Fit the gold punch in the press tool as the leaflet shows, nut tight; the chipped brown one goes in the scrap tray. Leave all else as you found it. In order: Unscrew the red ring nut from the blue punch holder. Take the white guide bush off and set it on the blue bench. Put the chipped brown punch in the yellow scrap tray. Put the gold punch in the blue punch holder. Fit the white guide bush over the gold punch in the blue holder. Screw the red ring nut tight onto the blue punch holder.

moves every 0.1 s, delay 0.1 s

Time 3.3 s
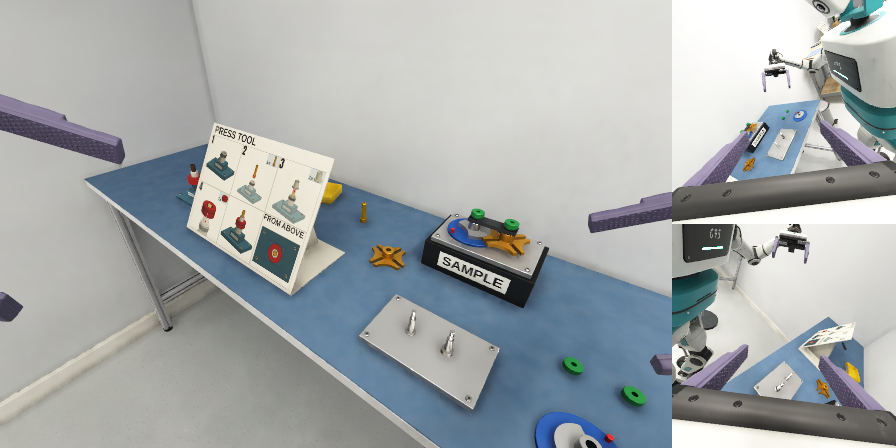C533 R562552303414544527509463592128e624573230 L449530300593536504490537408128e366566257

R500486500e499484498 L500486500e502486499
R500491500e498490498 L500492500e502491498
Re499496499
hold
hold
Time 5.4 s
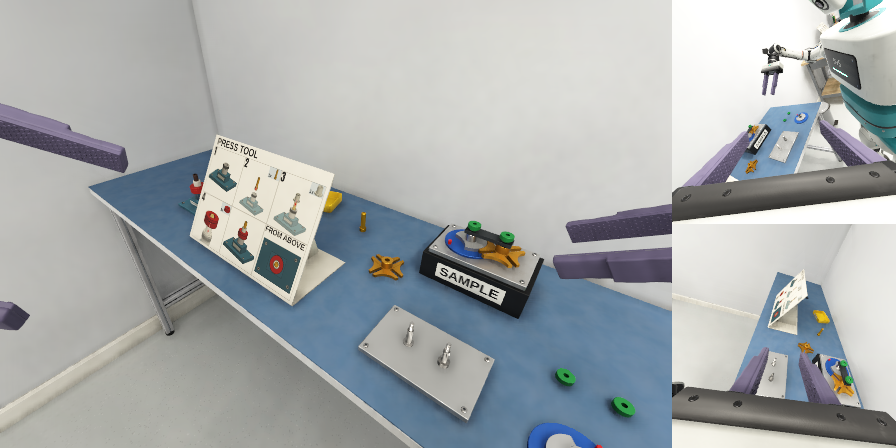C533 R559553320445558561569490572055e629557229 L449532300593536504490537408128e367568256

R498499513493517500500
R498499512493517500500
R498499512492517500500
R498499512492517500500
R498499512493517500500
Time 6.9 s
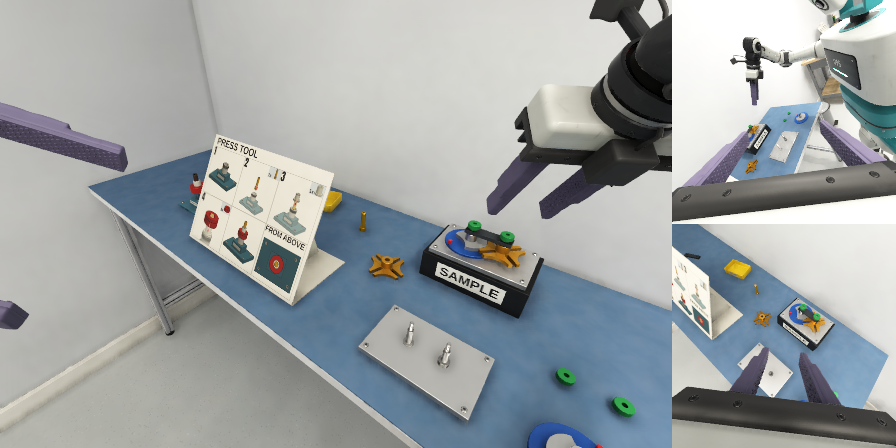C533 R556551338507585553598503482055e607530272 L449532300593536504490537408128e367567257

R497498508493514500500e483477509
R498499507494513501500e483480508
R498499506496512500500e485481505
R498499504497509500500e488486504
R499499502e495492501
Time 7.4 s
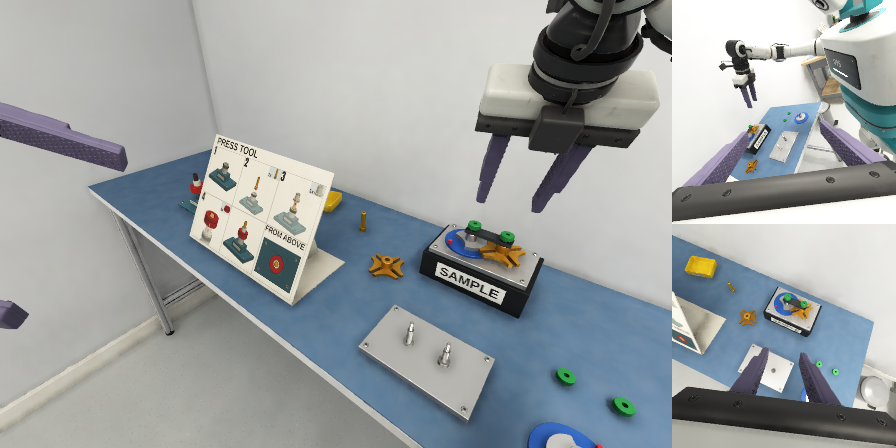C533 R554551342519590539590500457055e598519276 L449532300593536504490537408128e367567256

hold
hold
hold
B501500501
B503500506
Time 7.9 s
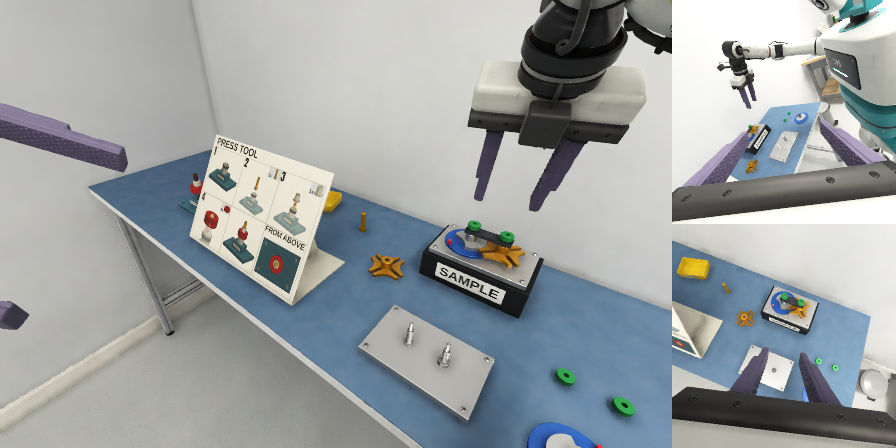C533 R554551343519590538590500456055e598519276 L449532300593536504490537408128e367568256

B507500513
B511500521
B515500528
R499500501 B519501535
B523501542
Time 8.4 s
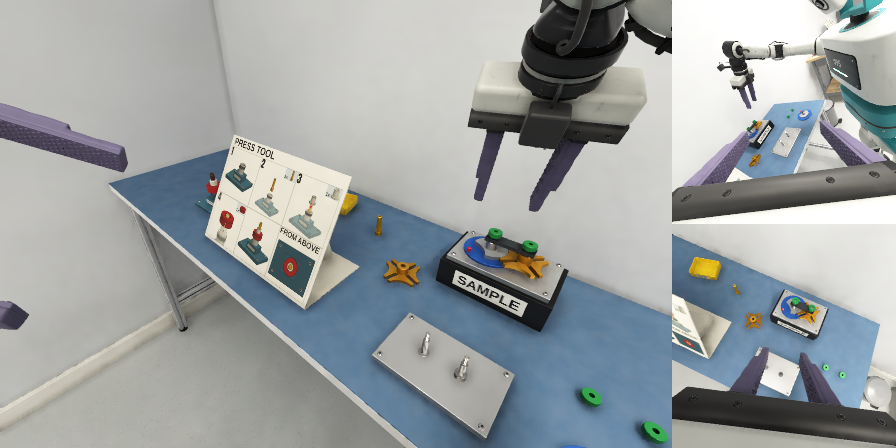C533 R554551343519590539590500456055e597519279 L449532300593536504490537408128e366568256

B527501548
R499501501 L499500500 B530501554
B532502560
B535502565
B538503569
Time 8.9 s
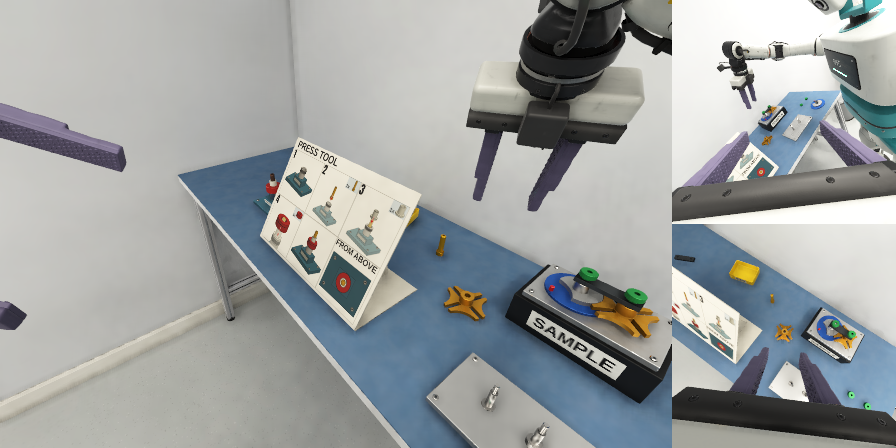C533 R554551343519590538590500456055e596519281 L448532300593536504490537408128e366568255

B540503573
R499500501 B541503577
B542503579
B543503580
B544503581
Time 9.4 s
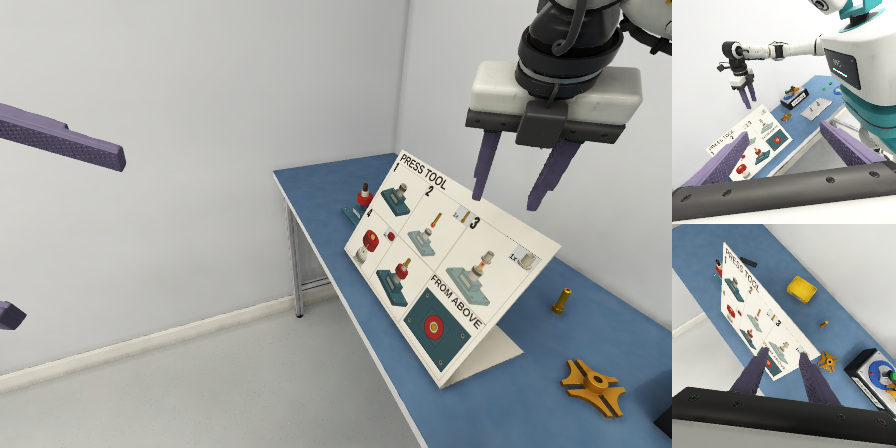C533 R554551343519590538590500456055e595519282 L448532300593536504490537408128e366568255

B544503582
B544504582
B543504580
B543503578
B541503576
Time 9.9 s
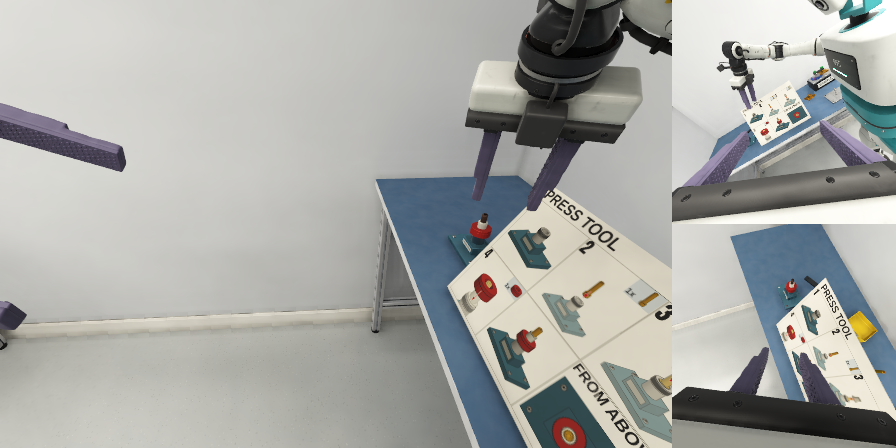C533 R554551343519590538590500456055e595519282 L448532300593536504490537408128e366568255

B539503573
B537502569
B535502565
B532502560
B529501554
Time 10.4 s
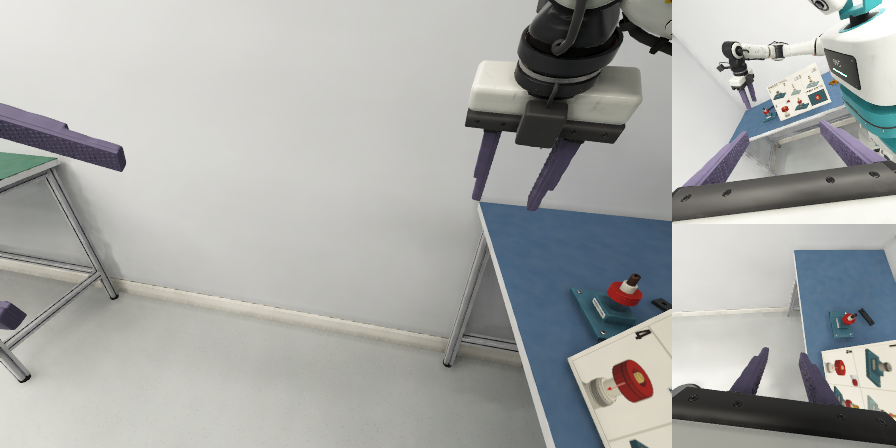C533 R554551343519590538590500456055e596519280 L448532300593536504490537408128e366568255

R500499499 B526501548
B523501542
R501500499 B519501535
L500500500 B515500528
B511500520
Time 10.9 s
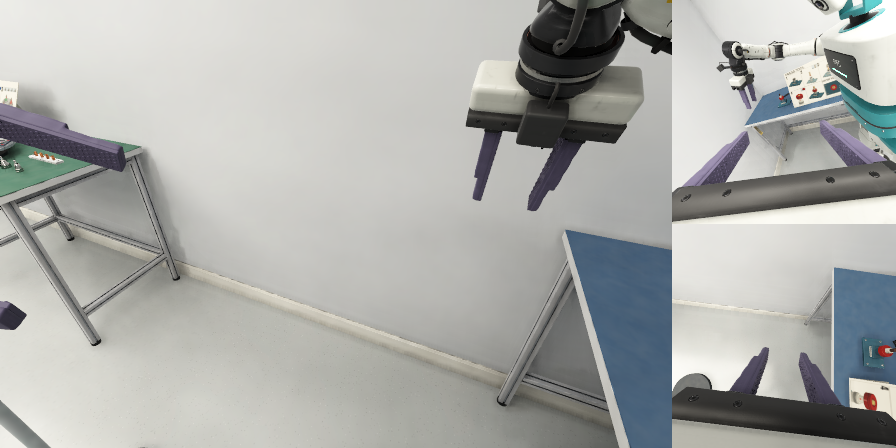C533 R554551343519590538590500456055e597519276 L448532300593536504490537408128e367568256

B507500513
R501500499 L501500500
B505500495
R501499499 B515500483
B527499470
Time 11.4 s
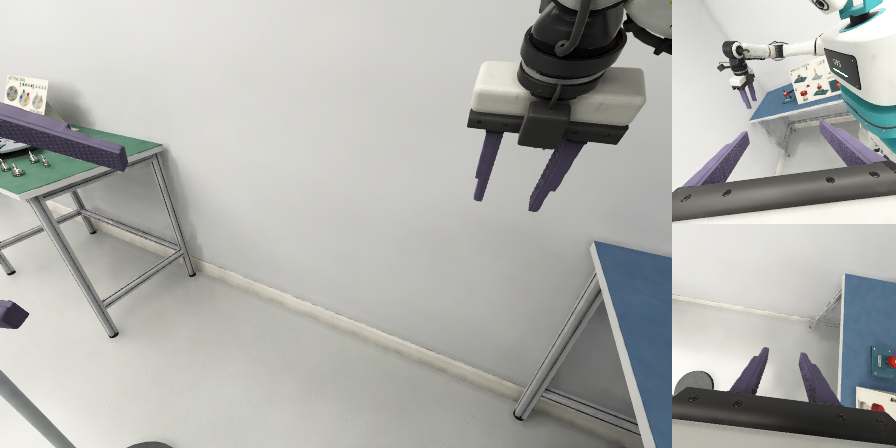C533 R554550343519590539590500456055e599519277 L449532300593536504490537408128e368568260

R502503504 B538498459
R502502502 L502501502 B548498449
L502500501 B555497440
B560496434
R501501501 B563496431
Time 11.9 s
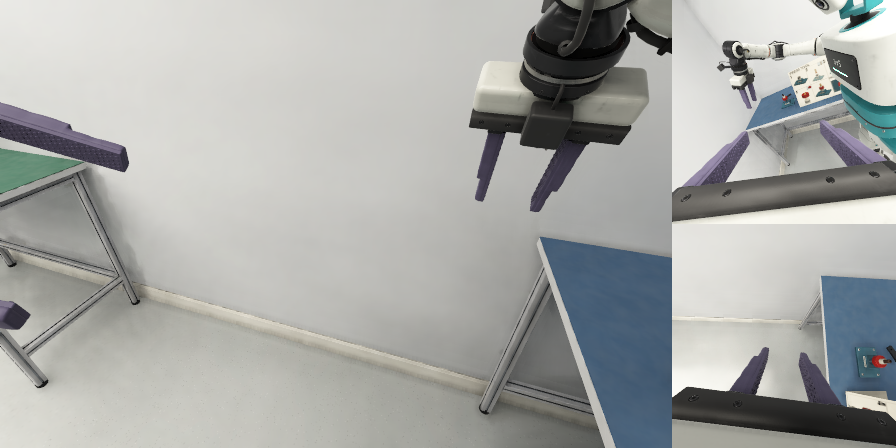C533 R555551342519590539590500456055e601519277 L449532300593536504490537408128e369567264

B564496430
B563496430
B560496434
B554497440
B547498448
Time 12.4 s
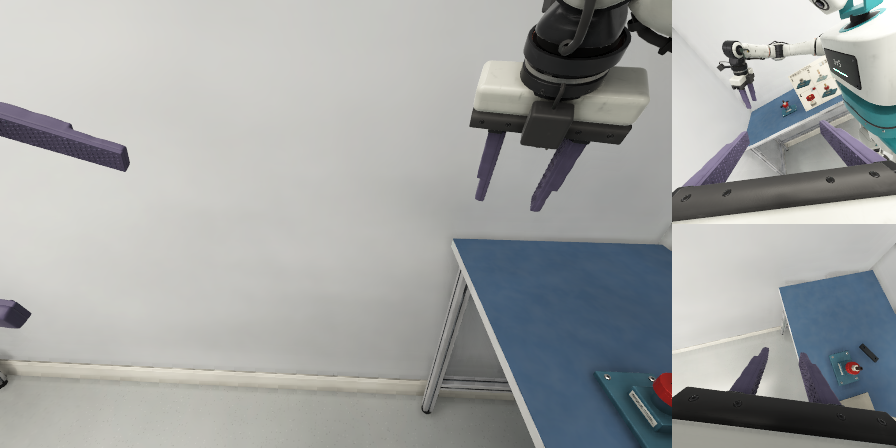C533 R555551342519590538590500456055e600519276 L449532300593536504489536407128e368567262

B538498457
B528499468
B517500481
R498499498 B507500492
L498499497 B500500492
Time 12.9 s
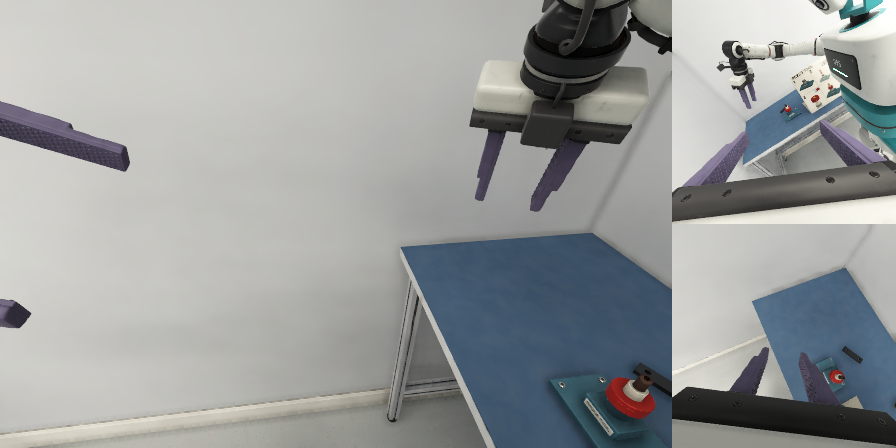C533 R554551342519590538590500456055e598519276 L449532300593536503489536407128e367567256

R499499499 B499500483
B500500471
R502501501 B501500460
B500500449
R501499499 L501500500 B500500441
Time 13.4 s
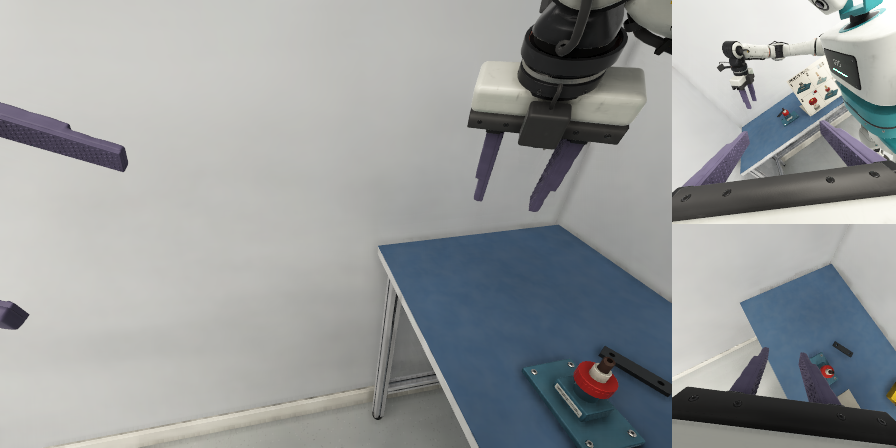C533 R554551342519590538590500456055e598519276 L449532300593536504490537408128e367567256

R501499499 B500500434
R501500500 B501500429
B500500425
B500500424
B500500424
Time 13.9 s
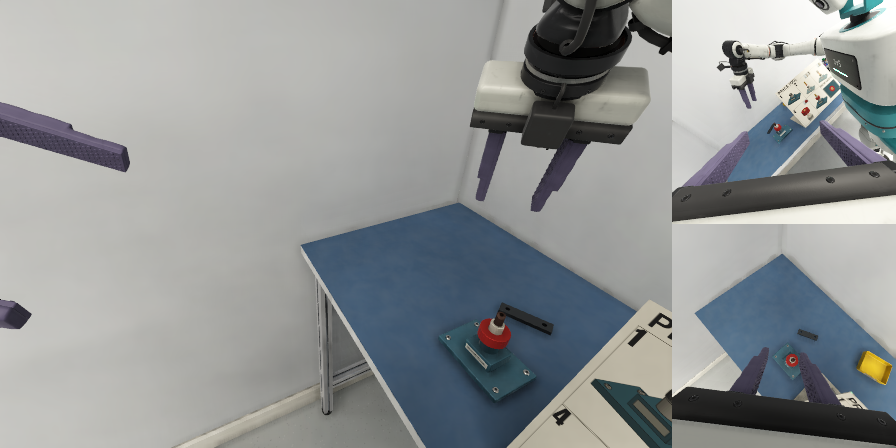C533 R555551342519590538590500456055e600519273 L449532300593536504489537408128e368567260

B500500427
B500500431
B500500436
B500500443
B500500452
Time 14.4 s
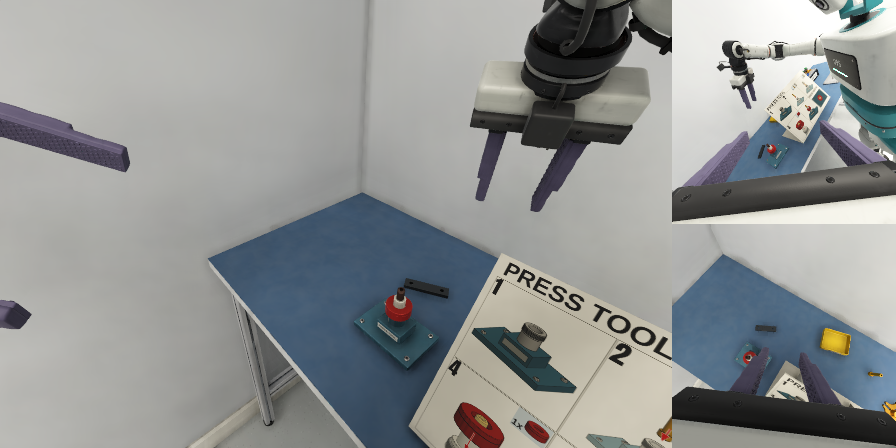C533 R555551342519590539590500456055e599519274 L449532300593536504489537408128e368567259

R499500500 B500500462
L499500500 B500500473
R499500500 B500500485
R498500501 L498500500
hold
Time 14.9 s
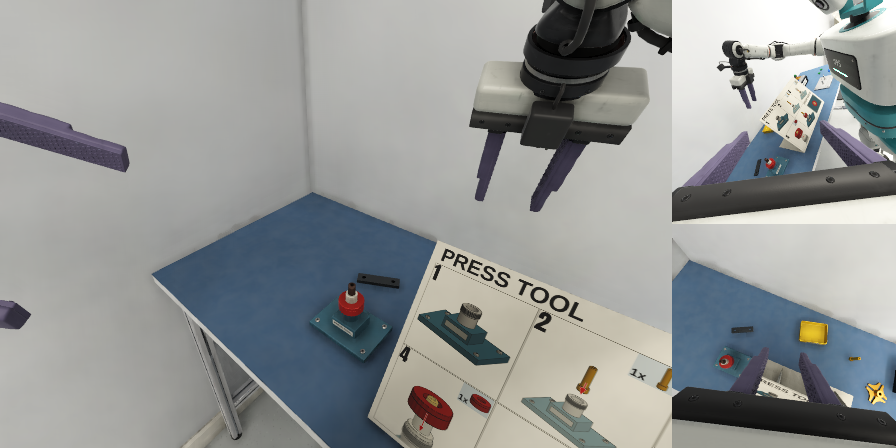C533 R554551342519590539590500456055e598519276 L449532300593536504489537408128e367567256

hold
hold
hold
R500500500 L507507506502503504460
L514516513504506508460
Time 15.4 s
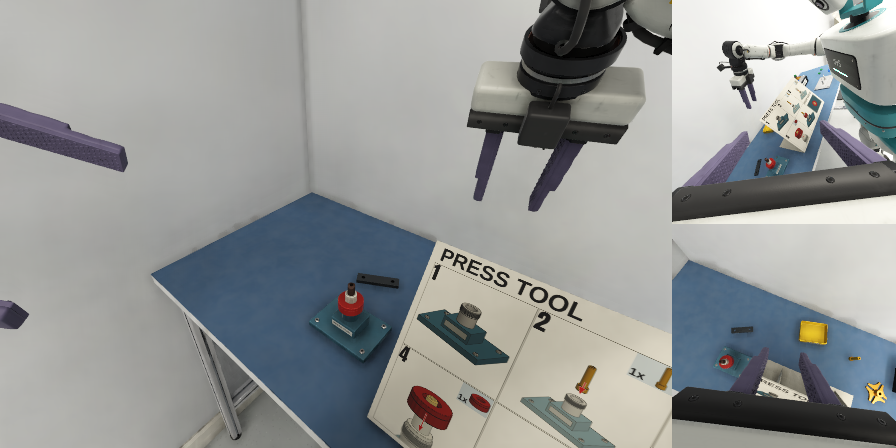C533 R554551343519590539590500456055e598519276 L450533301592538502487538408128e367566258

L520522519505508511460
L523525521505509512500e517495537
L524526523506509513500
L525527524507510514471
L525527523507510514500
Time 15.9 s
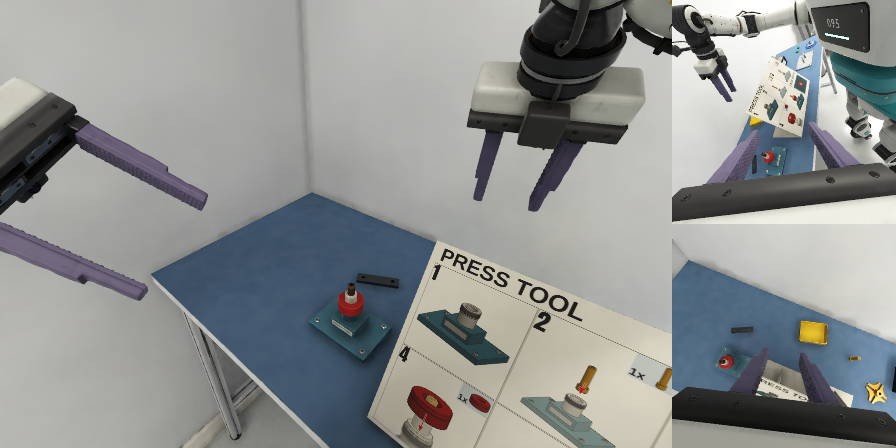C533 R554551343519590539590500456055e598519276 L462547313580559492461541417080e377562277

L524527523507509514500
L523527524507509514500e528489530
L523526524507510514500e526485526
L523526524507510514500e525482523
L523526524507509513500e527481522
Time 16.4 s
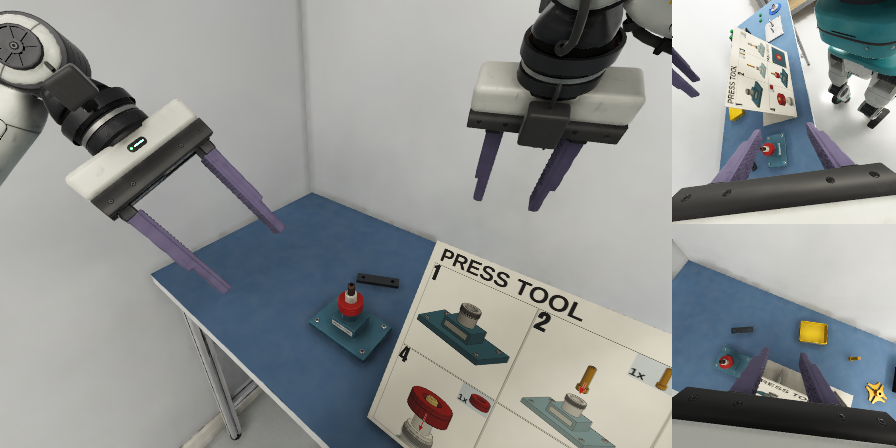C533 R554551343519590539590500456055e598519276 L476562325559579486436537433080e393555294

L523526525507509513500e531484521
L523526525507509514500e532481519
L523526525507510514500e534480517
L523525526507510513500e540486516
L523525526507509513500
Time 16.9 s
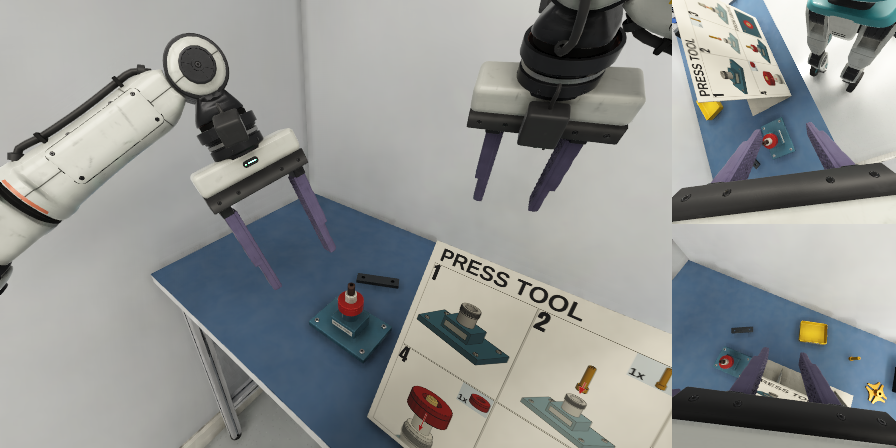C533 R554551343519590539590500456055e598519276 L488576339534593488416524451080e413545304

L523525526507509513500
L523525526507510513500
L523525526507510513500
L523525525507510513500
L521526523507509512500
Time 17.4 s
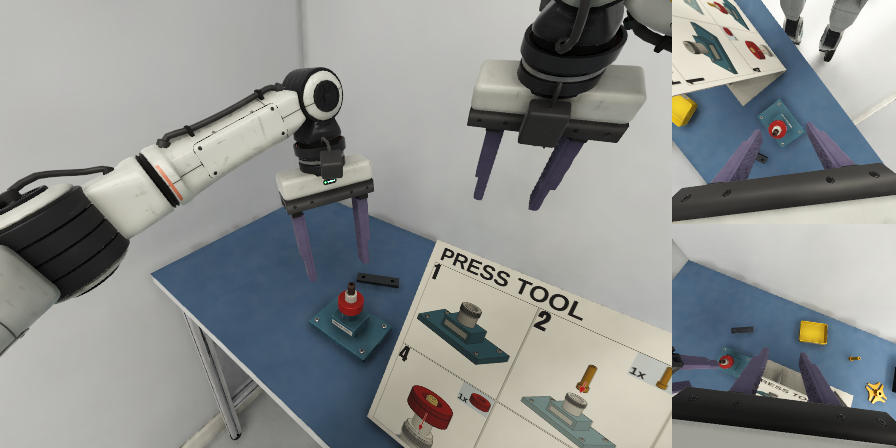C533 R554550343519590538590500456055e597519276 L501589353507600495405506470080e442540306

L515527515505506507500
L507526507503502503500
L502517503
hold
hold
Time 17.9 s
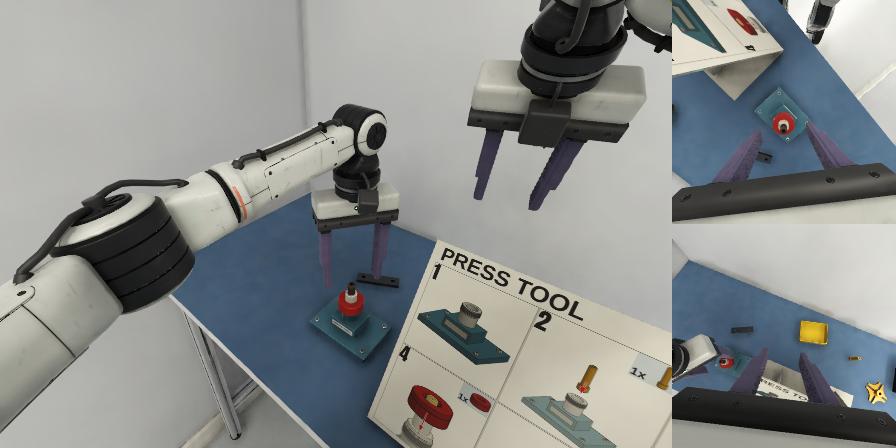C533 R554550343519590538590500456055e598519276 L505599357500600500403500476080e452542305

hold
L500507500500505500486
L500515501500510500500
L500521501500513500500
L500524501500515500500
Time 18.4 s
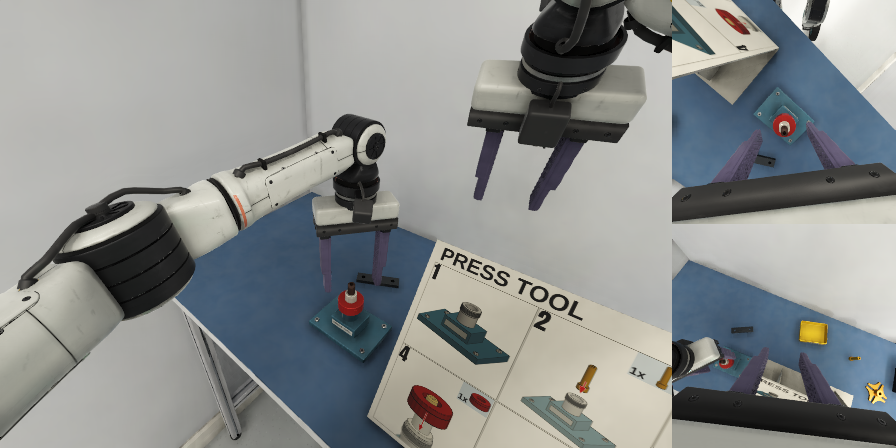C533 R554550343519590538590500456055e598519276 L505605357500600500401500488079e451545305

L500525501500516500500
L500524500500516500500
L500520500500513500500
L500515501500512500500e500504499
L500508501500524500500e500500499
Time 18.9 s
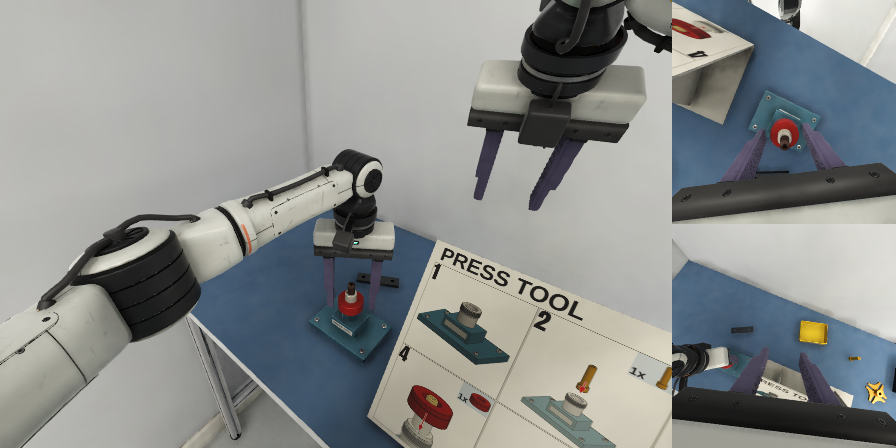C533 R554550343519590538590500456055e598519276 L505616357500600500401500516066e452550304

L500501500500539499500e498498501
L500500500500545499500
L500500500500546500500
L500500500500546500500
L500500500500546500500
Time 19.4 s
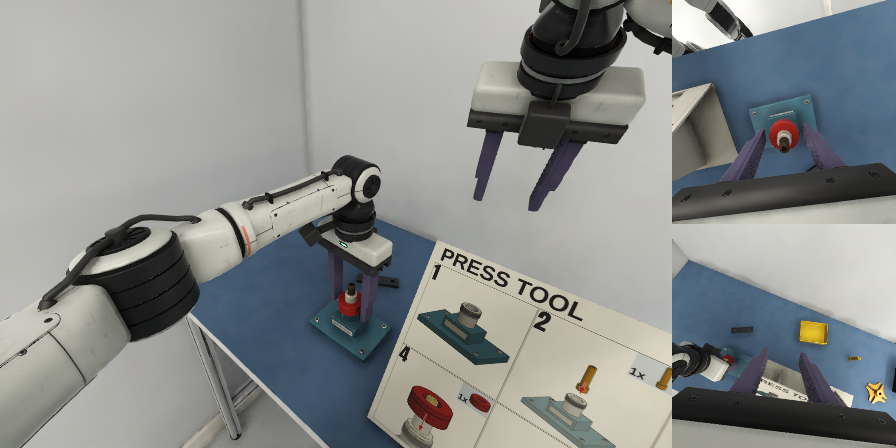C533 R554551343519590538590500456055e598519276 L505617357500600500444500583066e452550304

L500500500500546500500
L500500500500546500500
L500500500501546500500e498495502
L500500500501546500500
L500499500500546500500
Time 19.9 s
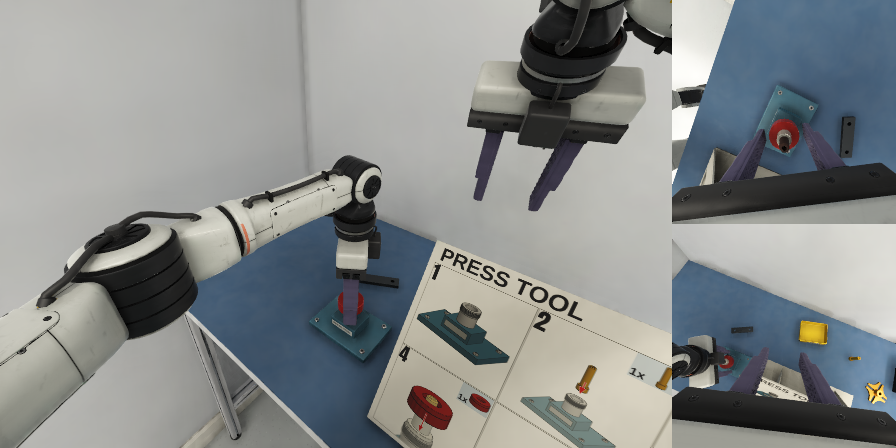C533 R554551343519590539590500456055e598519276 L505617357500600500529500596066e451549305

L500500500500543500500
L500500500500527500500
hold
hold
L500500500500500500460
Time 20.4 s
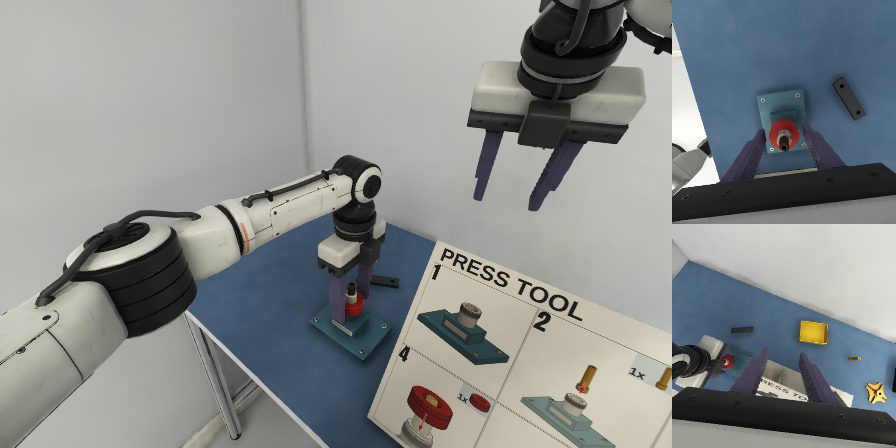C533 R554551343519590538590500456055e598519276 L505617357500600500565500576066e451549305

L500500500500500500460
L500500500500500500460
L500500500500500500460
L500500500500496500490
L500500500500478500490
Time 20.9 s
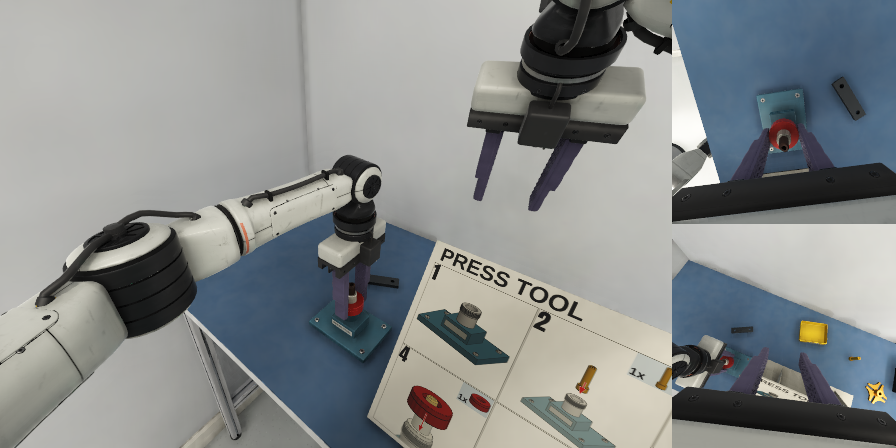C533 R554551343519590538590500456055e598519276 L505617357500600500564500577049e451549305

L500500500500459500490
L500500500500450500500
L500500500500449500500e500500500
L500500500500449500500
L500500499500449500500
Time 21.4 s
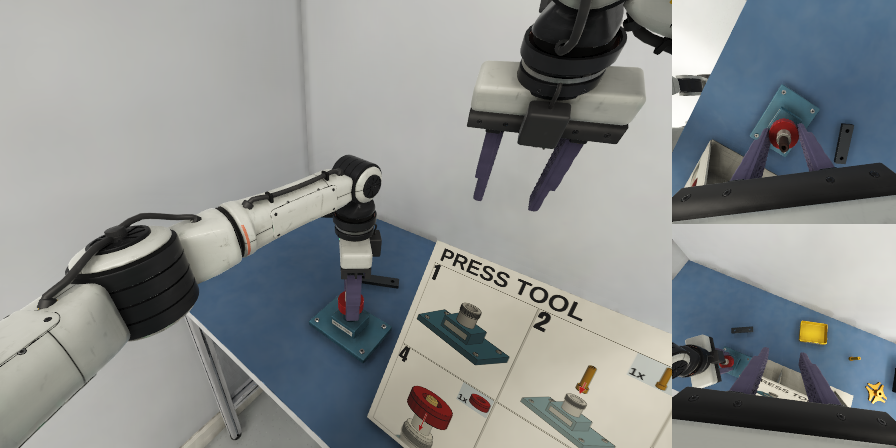C533 R554551343519590538590500456055e598519276 L505617358500600500480500598049e452550304

L500500499500449500500
L500500499500449500500e498499500
L500500499500449500500
L500500499500449500500
L500500498500449500500
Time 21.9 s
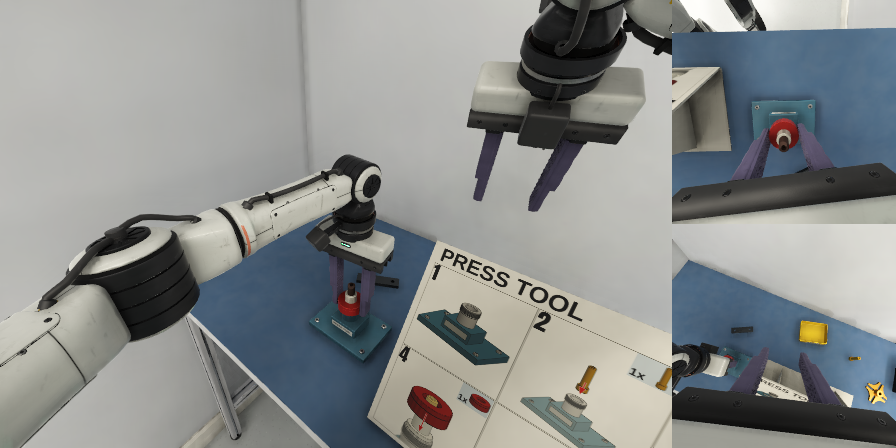C533 R554551343519590538590500456055e598519276 L505617358500600500408500538049e452550304

L500500498500449500500
L500500498500449500500
L501500498500450500500e499499500
L501500498500450500500
L501500498500449500500
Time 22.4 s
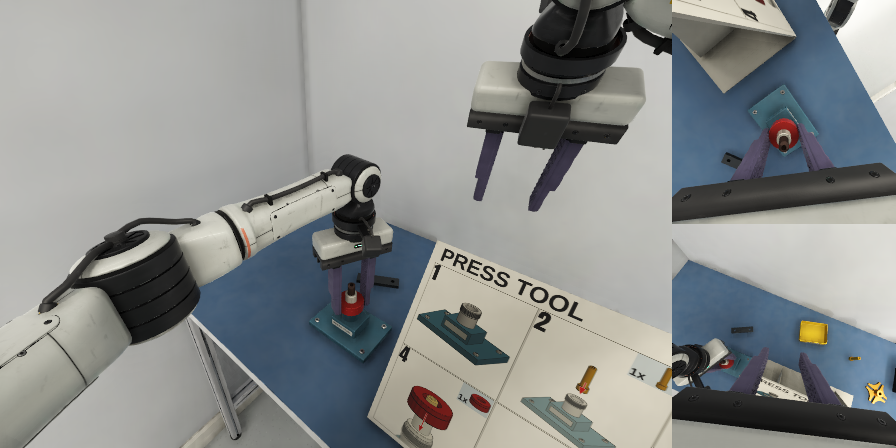C533 R554551343519590538590500456055e598519276 L504617358500600500416500446049e451551304

L501500498500449500500
L501500499500449500500
L502500499500449500500
L502500499500449500514e500499499
L502500499500449500511
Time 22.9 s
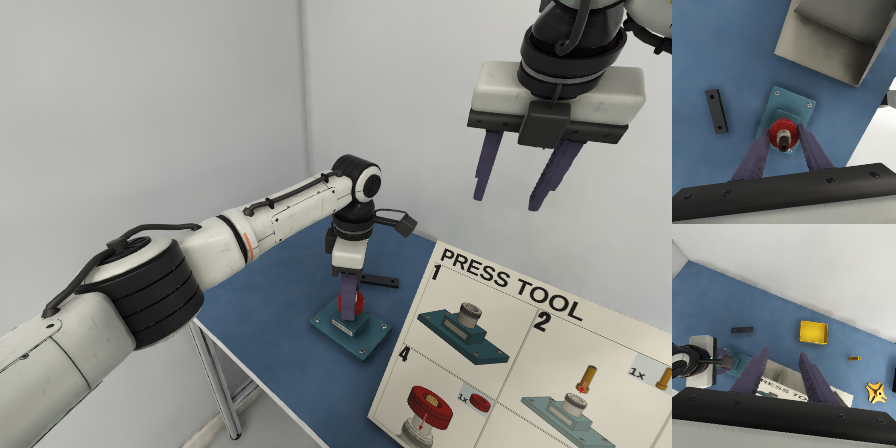C533 R554551343519590539590500456055e598519276 L504617358500600500489500401049e452553304

L502500499500453500500
L502500500500471499500
hold
L500500500500499500500
hold
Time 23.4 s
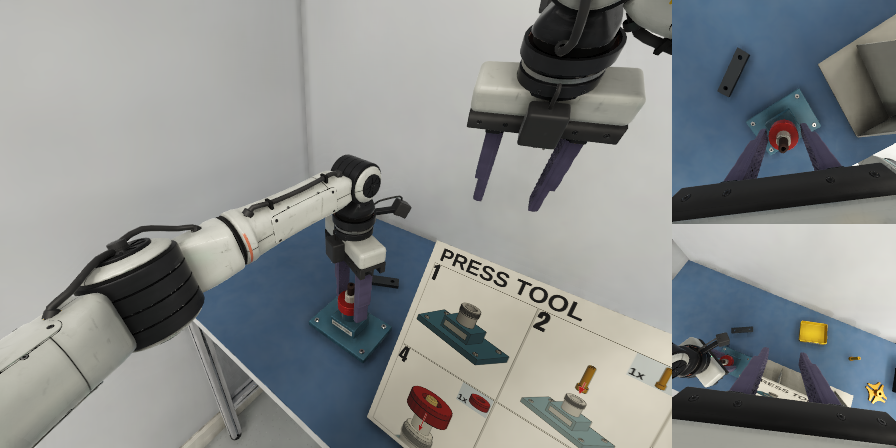C533 R554551343519590538590500456055e598519276 L505617357500600500543500410060e452553304

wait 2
L500500500500523500500
L500500500500545500500
L500500500500553500500
L500500500500553500500e499495501
L500500500500553500500
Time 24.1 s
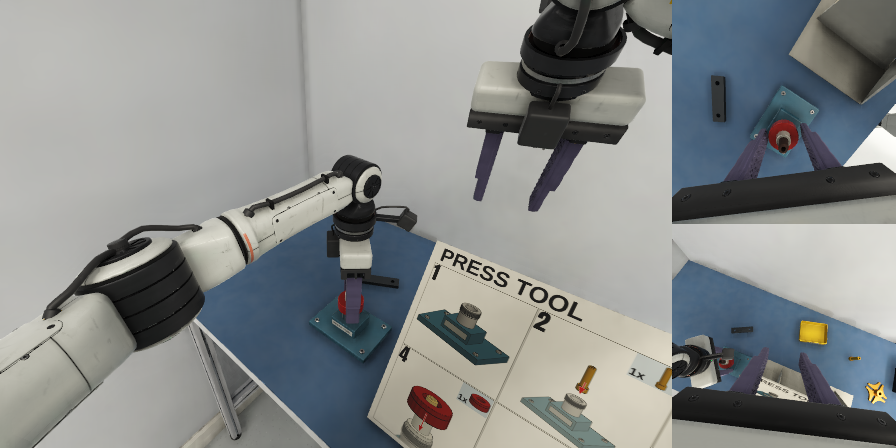C533 R554551343519590538590500456055e598519276 L505617357500600500479500402060e452552304

L499499500500554500500
L499500500500554500500
L500500500500553500500
L500500500500553500500
L500500500500553500500e500496501
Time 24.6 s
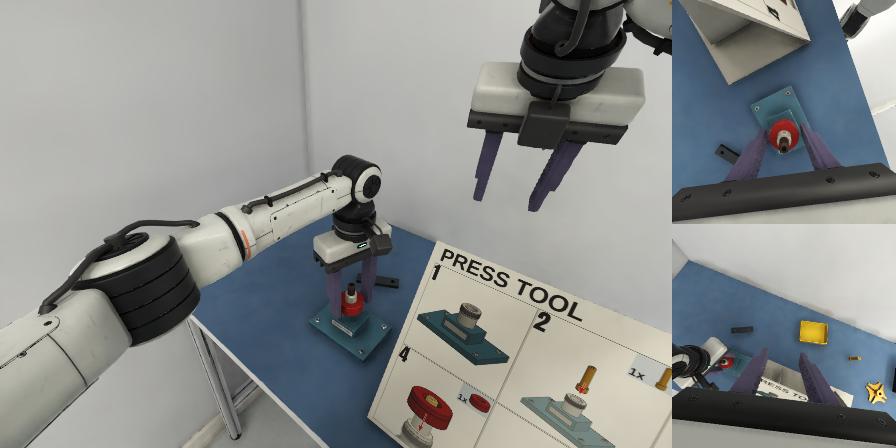C533 R554551343519590538590500456055e598519276 L505617357500600500406500466060e451552304

L500500500500553500500
L499500501500553500500
L500500500500554500500
L500500500500554500500
L500500500500553501500
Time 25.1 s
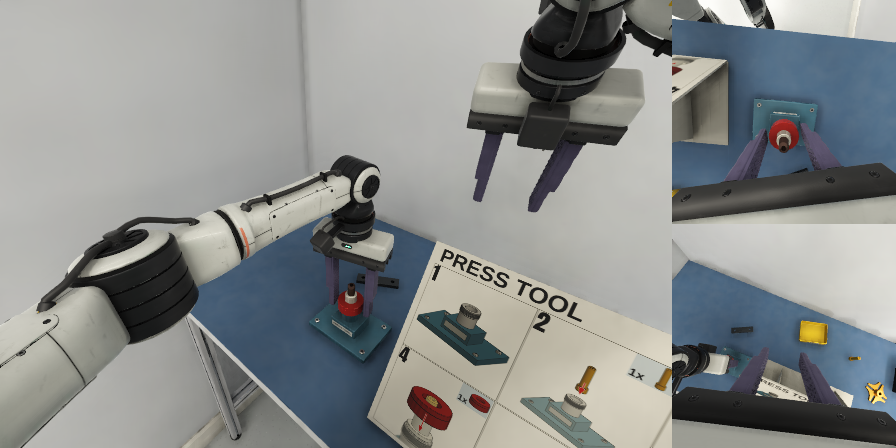C533 R554551343519590538590500456055e598519276 L505617357500600500423500563060e451551304

L500500500500553500500e501495501
L500500500500554500500
L499500500500553500500
L500500500500553500500
L500500500500553500500
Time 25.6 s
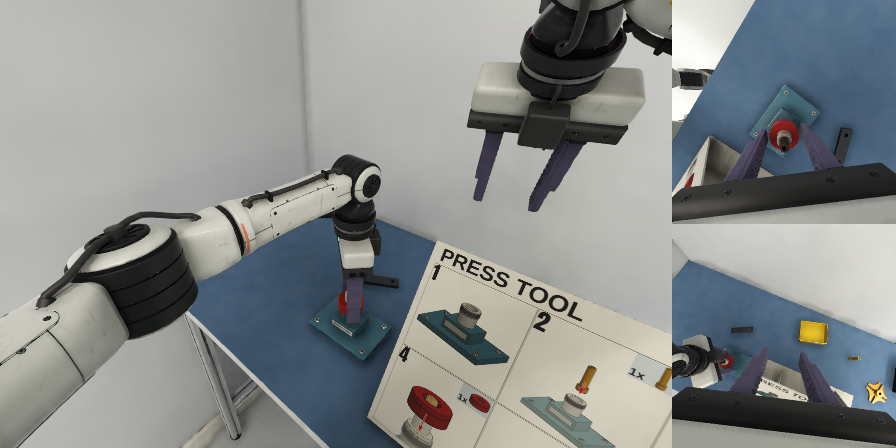C533 R554551343519590538590500456055e598519276 L505617357500600500513500599060e451550304

L500500500500554500500
L500500500500554500500e499497500
L500500500500553500500
L500500500500553499500
L501500500500553499500
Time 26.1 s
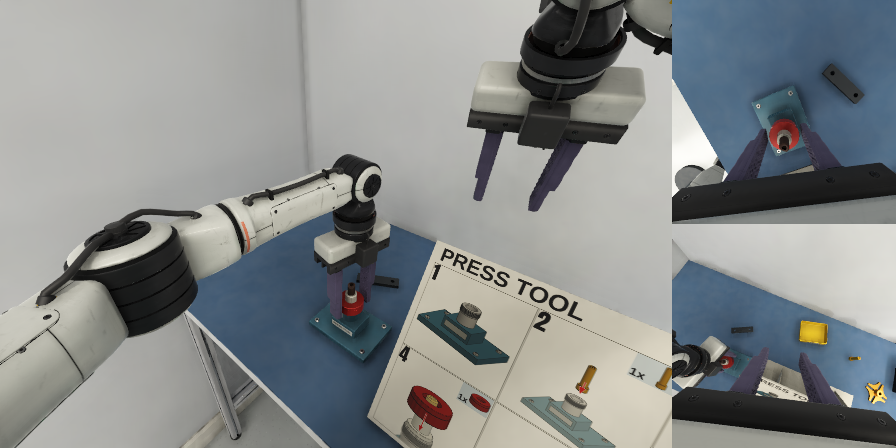C533 R554551343519590538590500456055e598519276 L504617357500600500592500540060e451549305

L500500501501553500460
L500500500501554500460e499495502
L500500500500550500460
L500499501500530500500
L500500500500507500460
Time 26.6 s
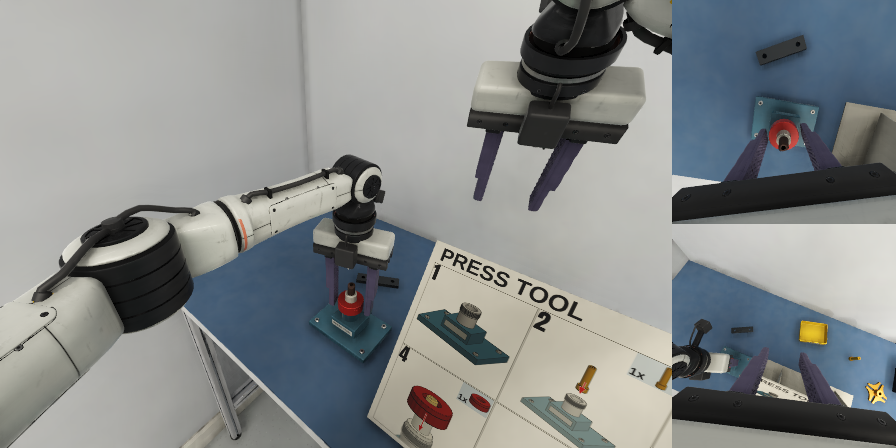C533 R554551343519590539590500456055e598519276 L505617358500600500586500449049e451548305

L500500500500479500490
L500500500500456500490
L500500500500447500490
L500500500500446500500
L500500500500446500500
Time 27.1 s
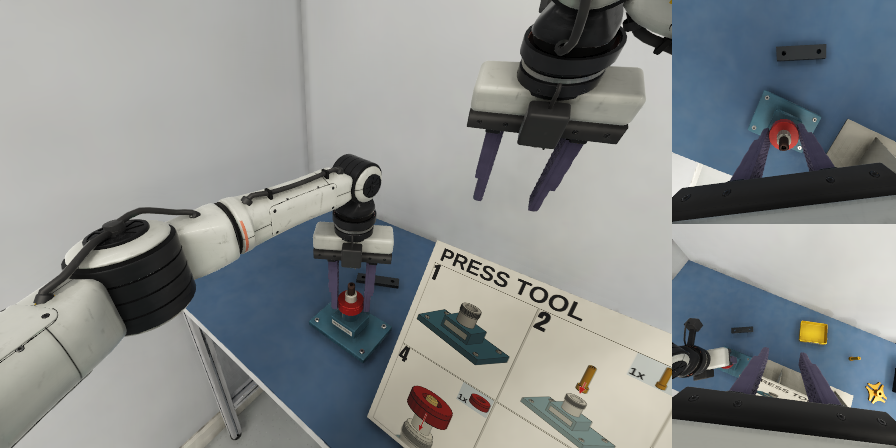C533 R554551343519590538590500456055e598519276 L505617357500600500600500507049e451549305

L500500500500447500500e498499499
L500500500500447500500
L500500500500446500500
L500500500500446500500
L500500500500446500500
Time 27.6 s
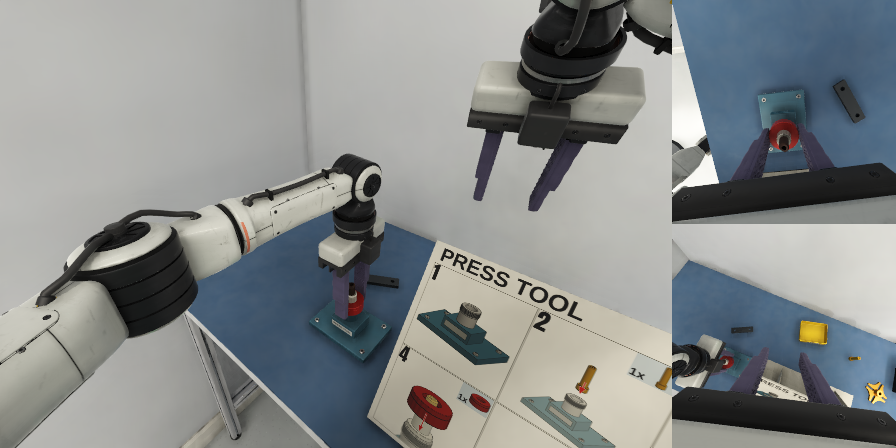C533 R554551343519590538590500456055e598519276 L505617358500600500545500589049e452549304

L500500500500446500500e499499500
L500500500500446500500
L500500500500446500500
L500500500500447500500
L500500500500447500500
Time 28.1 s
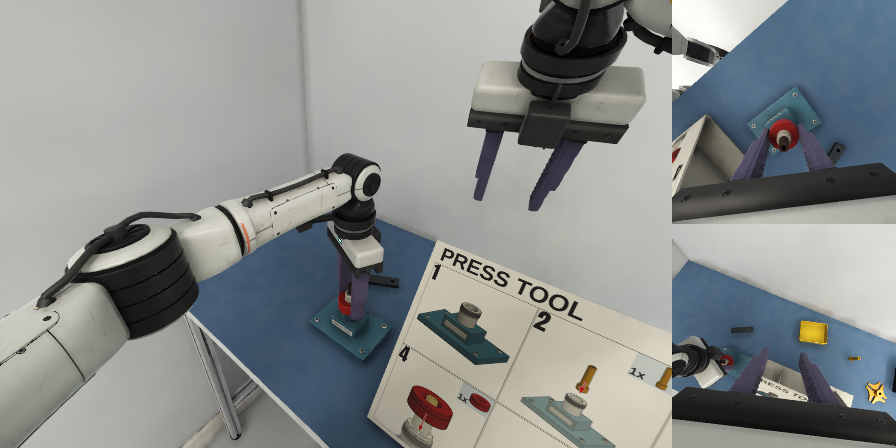C533 R554551343519590538590500456055e598519276 L505617358500600500447500585049e452550304

L500500500500446500500e499499500
L500500500500446500500
L500500500500446500500
L500500500500446500500
L500500500500446500500
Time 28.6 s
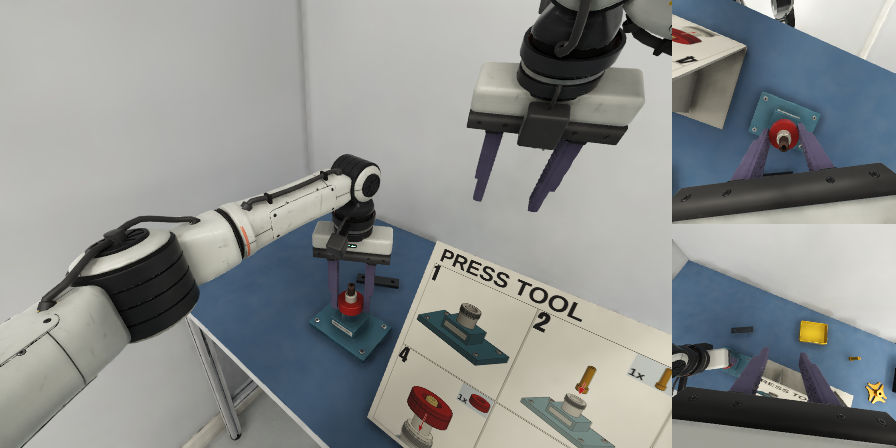C533 R554551343519590538590500456055e598519276 L505617358500600500400500498049e451551304

L500500500500446500500e501500501
L500500500500446500500
L500500500500446500500
L500500500500446500500
L500500500500447500500e501501500
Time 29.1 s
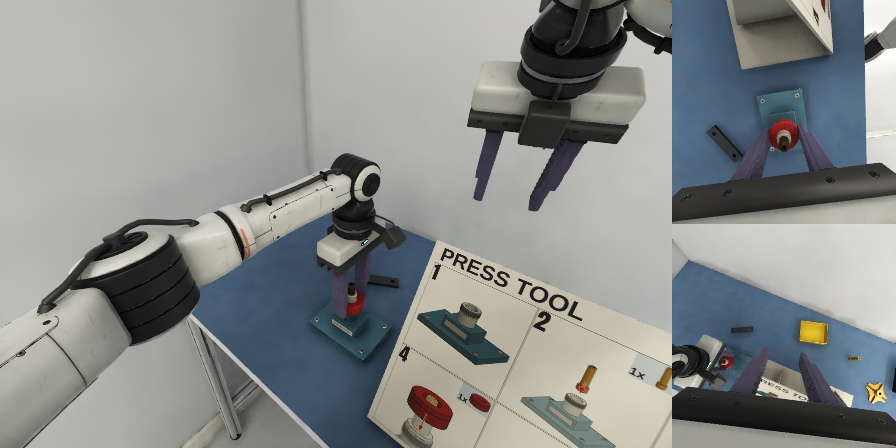C533 R554551343519590538590500456055e598519276 L505617358500600500450500413049e451552304

L500500500500447500514
L500500500500446500511
L500500500500450500500
L500500500499469500500
L500500499500489500500e499497501
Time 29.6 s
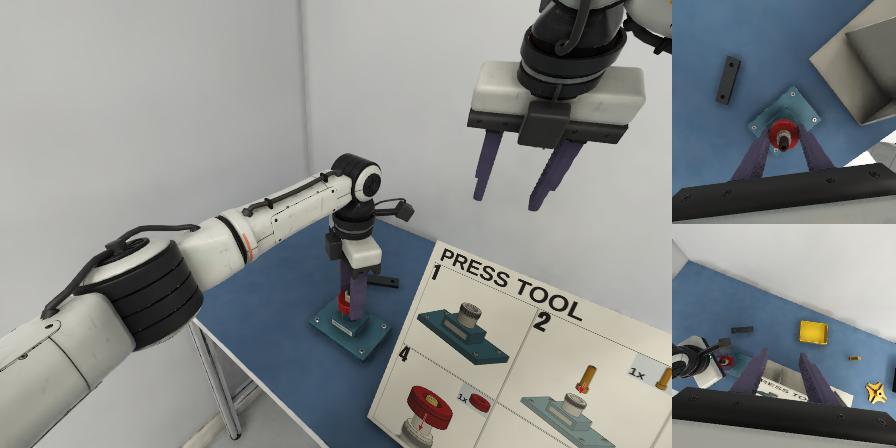C533 R554551343519590539590500456055e598519276 L504617358500600500542500409060e452553304

hold
L500500500
hold
hold
L500500500500523500500
L500500500500546500500
